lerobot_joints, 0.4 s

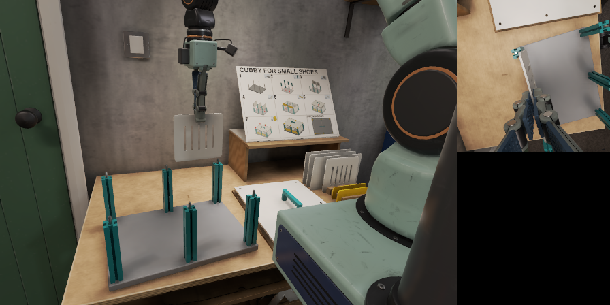R joints -1 32 24 87 -13 65 113, 540 164 307, 0 0 -100, -100 -8 0, 3. Torso joints 403. Base. Camera -166 328 453, 89 -32 -33, -32 -95 4
{"j1.pos": -1.2, "j2.pos": 31.5, "j3.pos": 23.7, "j4.pos": 86.9, "j5.pos": -13.5, "j6.pos": 64.7, "j7.pos": 113.2, "grip.pos": 2, "t1.pos": 402.7, "forward.pos": 0.0, "left.pos": 0.0, "turn_left.pos": 0.0}

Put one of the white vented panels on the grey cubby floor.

{"j1.pos": -12.6, "j2.pos": 37.4, "j3.pos": 23.2, "j4.pos": 75.9, "j5.pos": -14.6, "j6.pos": 69.5, "j7.pos": 120.9, "grip.pos": 0, "t1.pos": 402.7, "forward.pos": -0.1, "left.pos": 0.0, "turn_left.pos": 0.0}
